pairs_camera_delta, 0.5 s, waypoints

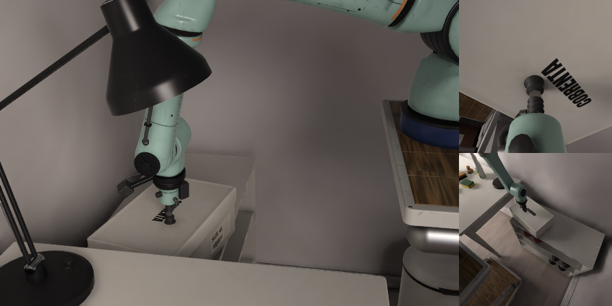R -127 146 1130, -3 88 47, -64 -38 67, 0. Camera 703, -2 -92 -40

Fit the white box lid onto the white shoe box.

position x=+0 y=+9 z=+4 rotation rx=+0.0 ry=+0.3 rz=-0.6
